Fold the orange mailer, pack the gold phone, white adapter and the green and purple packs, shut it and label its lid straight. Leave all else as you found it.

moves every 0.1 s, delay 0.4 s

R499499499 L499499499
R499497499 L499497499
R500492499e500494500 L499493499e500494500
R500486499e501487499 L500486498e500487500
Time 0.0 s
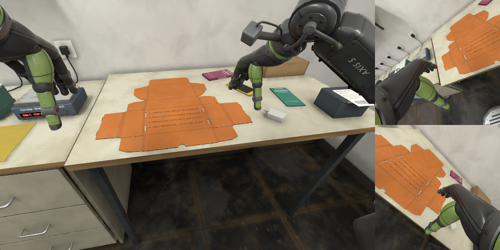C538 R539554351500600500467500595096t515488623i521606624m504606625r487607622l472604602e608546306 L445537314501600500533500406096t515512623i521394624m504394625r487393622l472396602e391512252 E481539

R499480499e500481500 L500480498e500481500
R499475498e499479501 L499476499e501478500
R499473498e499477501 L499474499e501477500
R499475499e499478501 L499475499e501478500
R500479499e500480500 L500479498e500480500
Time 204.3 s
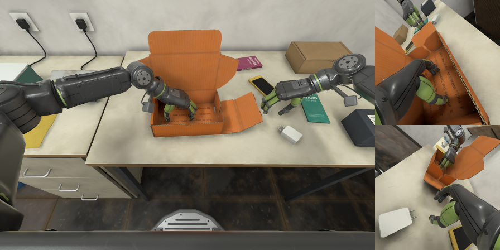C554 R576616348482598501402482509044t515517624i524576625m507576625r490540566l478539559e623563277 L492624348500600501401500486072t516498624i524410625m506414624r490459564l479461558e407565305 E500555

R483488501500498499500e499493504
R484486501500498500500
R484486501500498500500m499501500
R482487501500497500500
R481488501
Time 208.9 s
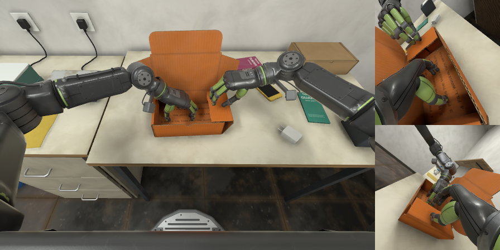C554 R526601347455589498411455495030t515520625i524566625m506566625r490540566l479539560e611570292 L492624348500600501401500486072t515498624i524409625m506413624r490459564l479461558e408565306 E500555

R499499501501500481500t501525501i499494498m500495497r500500497l500500497
R500498501501500483500t501525501i499491498m500490497l501500497
R500498502501500486500t500510500i499496500m500495500r500500497l501500497
R501499502500500492500t500505499i501511502m500511503r500500502l500500502
R502500501t499503499i501517502m500517503l500500502
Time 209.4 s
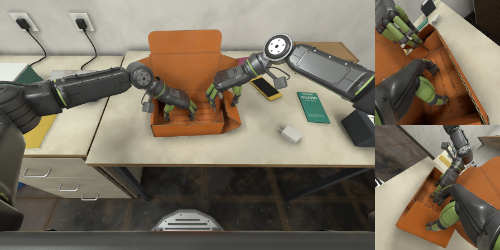C554 R526603347489599499401489494054t515496624i524565625m506566625r490540566l479539559e606559298 L492624348500600501401500486072t515498624i524409625m506414624r490459564l479461558e408565305 E500555

R503501501500500502500t499501499i501516502m500517502r500500502
R504501501500500505500t499501499i500507500m500507500r499500502l500500502
R504502501500500507500t499496499i500506500m500506500l500500501
R504503501499500509500
R505504501499500511500t499493500i500506500m500506500
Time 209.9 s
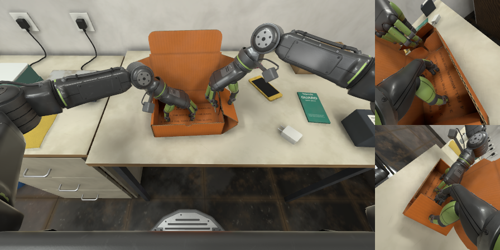C554 R527602347509600501401509494035t516518625i524568625m506568625r491540564l479539558e603553302 L492624348500600501401500486072t516498624i524409625m506413624r490459564l479461558e408565305 E500555

R505505501499500514500t499494500i500505500m500505500e512511488
R505507501499500516500t499493500i500506500m500505500e511516487
R504508501499500518500t500495500e510520486
R503509501499500518500i500502500m500502500
R501508501499500516500
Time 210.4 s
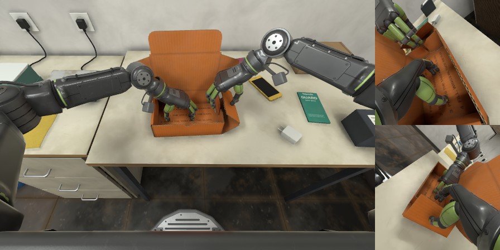C554 R529603347493600500400493494053t515512624i524580625m506580625r490540566l479539560e608558297 L492624348500600501401500486072t516498624i524409625m506413624r490459564l479461558e408565305 E500555

R500506501500500510500t500502500
Rt500504501
Rt500505501
Rt500506501
Rt500507500
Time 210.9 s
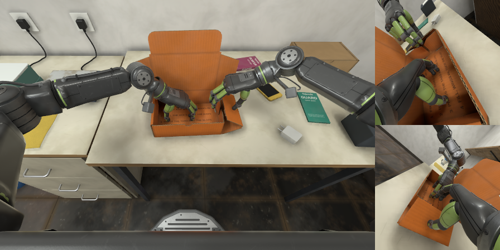C554 R530606347466594498406466495066t514504624i524585625m506584625r490540566l479539560e611566292 L492624348500600501401500486072t515498624i524409625m506413624r490459564l479461558e407565305 E500555

Rt500508500
R498500500t500509500
R503492500
R509484501499500500500t501508500i500495500m500495500
R515478502500500499500t501505500
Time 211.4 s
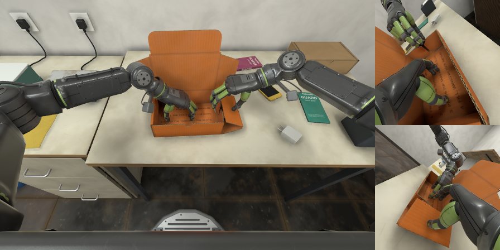C554 R531606347464593499407464495065t515504624i524585625m506585625r490540566l479539560e612567291 L492624348500600501401500486072t515498624i524409625m506414624r490459564l479461558e407565305 E500555

R520475502i500495500
R526477502500500499500t500506500m500497500r500500499
R532482502t500509499i500496500m500496499r500500497l500500498e510487492
R536491502499500499500t500499500i500499500m500499500r500501500l501500500
R539499503i500501500m500501500r500500501l500500501
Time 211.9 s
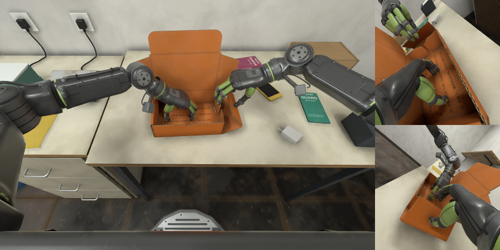C554 R536599347464593499407464495051t515514624i524581625m506580625r490540566l479539560e614564289 L492624348500600501401500486072t516498624i524409625m506413624r490459564l479461558e408565305 E500555

R540504503i500502500
R537505502
R523503501
hold
hold
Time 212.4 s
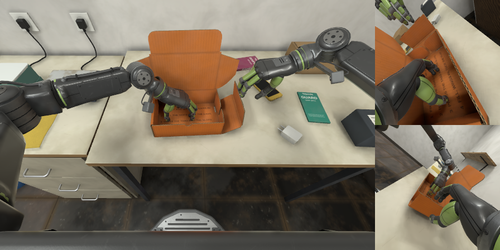C554 R552593348466594499406466495046t515517624i524578625m506578625r490540566l479539559e618560285 L492624348500600501401500486072t515498624i524409625m506413624r490459564l479461558e408565305 E500555

hold
hold
R496516502t500501500
R493531502t500507500i500497500m500497500r500500499l501500499
R491538501t500503500r500501500l501500500e496512502
